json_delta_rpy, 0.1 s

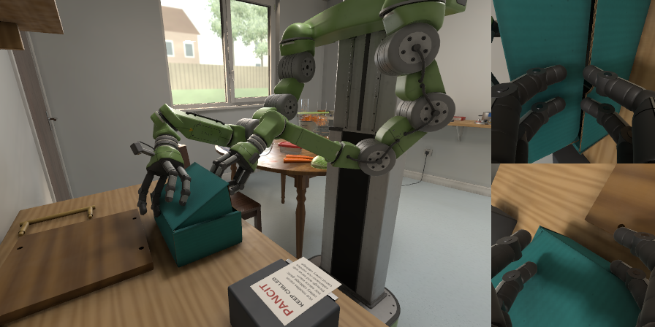R 694 13 113, 30 65 -69, 49 -73 -47, 79, tips 19 -47 147, 18 47 147, -18 47 146, -18 -47 147. L 532 -24 109, 81 3 -59, -59 -1 -81, 15, tips 19 16 146, 18 -14 146, -18 -15 147, -18 16 147. Base. Camera 785 536 352, -50 -82 -28, -85 53 -4

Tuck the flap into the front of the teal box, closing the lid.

{"right": {"position": {"x": -1.7, "y": -0.2, "z": -0.9}, "rotation": {"roll": 0.2, "pitch": -3.7, "yaw": 0.0}}, "left": {"position": {"x": -1.0, "y": -0.3, "z": -2.2}, "rotation": {"roll": -0.2, "pitch": 1.7, "yaw": -0.4}, "grip": 0.15}}
